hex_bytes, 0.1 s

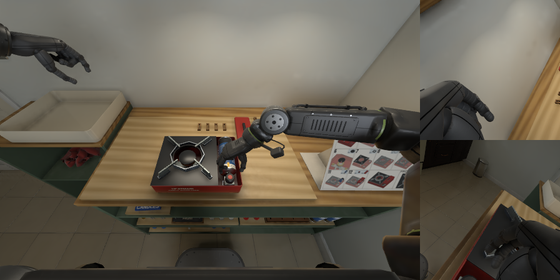R 71 405 235, 1 98 -19, -100 1 -1, 45, tips 13 7 105, 19 73 106, 5 56 100, -9 34 56, -18 33 50. L -359 165 392, 16 95 26, -50 31 -81, 22, tips 12 -15 105, 13 -63 106, 5 -37 62, -8 -34 55, -18 -33 50. Base. Head 0 48. Camera 570, 0 74 67, 100 0 0

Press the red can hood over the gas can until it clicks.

8008008008008008004918007D87F97F48187F48067F17AE800800800800800800800800800800800800BA5800800800800800800800800800800800800800800800800800800800800
